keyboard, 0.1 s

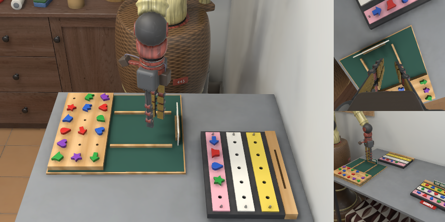R -33 776 912, 0 100 0, -37 0 -93, 34. Base. Camera 871, 0 64 77, 100 -1 0

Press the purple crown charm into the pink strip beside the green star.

> a16 w17 e3
